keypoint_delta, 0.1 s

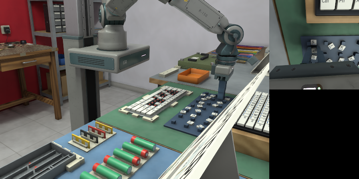R 330 302 800, 1 100 1, -51 1 -86, 16. Base. Camera 324, 0 33 94, 100 -1 0

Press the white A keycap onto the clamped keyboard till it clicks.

R500500500499499496503499504 B500500500
